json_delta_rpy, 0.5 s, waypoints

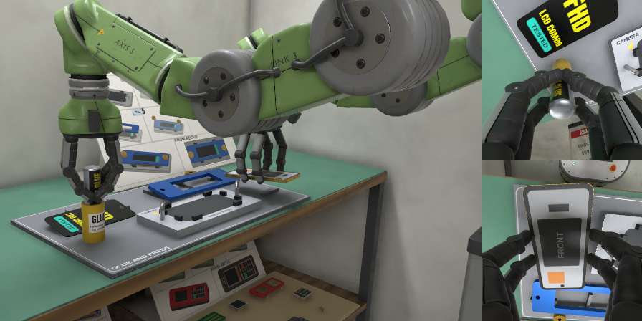R 436 -180 910, -9 0 -100, -13 99 1, 67, tips 18 -43 146, 18 40 146, -18 41 146, -18 -43 147. L 486 206 942, 0 0 -100, -44 -90 0, 0, tips 19 6 147, 18 -6 147, -18 -6 147, -18 6 147. Base. Camera -182 646 1192, 62 -75 -24, -76 -64 4

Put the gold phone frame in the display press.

{"right": {"position": {"x": 3.3, "y": 96.2, "z": 25.7}, "rotation": {"roll": 1.9, "pitch": -3.3, "yaw": 45.0}, "grip": 0.42, "thumb": {"thumb_x": 0.0, "thumb_y": 8.6, "thumb_z": -0.7}, "index": {"index_x": 0.0, "index_y": -13.7, "index_z": -1.4}, "middle": {"middle_x": 0.0, "middle_y": -12.7, "middle_z": -1.0}, "ring": {"ring_x": 0.0, "ring_y": 14.7, "ring_z": -1.1}}, "left": {"position": {"x": -0.3, "y": 0.5, "z": 0.0}, "thumb": {"thumb_x": -0.2, "thumb_y": -9.7, "thumb_z": -4.3}, "index": {"index_x": 0.0, "index_y": 14.1, "index_z": -7.0}, "middle": {"middle_x": 0.0, "middle_y": 13.7, "middle_z": -7.0}, "ring": {"ring_x": 0.0, "ring_y": -14.1, "ring_z": -7.0}}}
